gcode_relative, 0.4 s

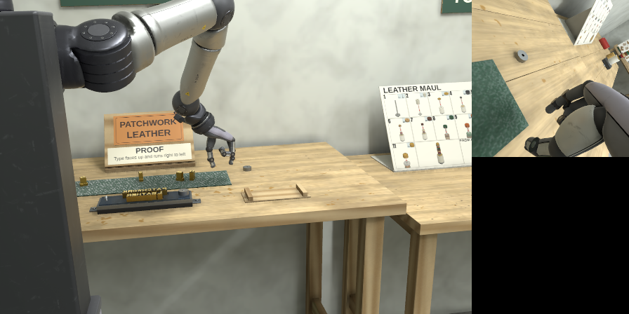R 461 -394 64, -1 0 -100, 27 -96 0, 25, tips 12 13 104, 12 65 105, 6 36 62, -9 34 56. Base. Camera -767 -273 435, 95 -12 -28, -14 -99 -3

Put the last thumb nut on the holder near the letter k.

G91 G1 X70.4 Y-53.8 Z-0.1 A0.2 B0.0 C14.2 S25.0
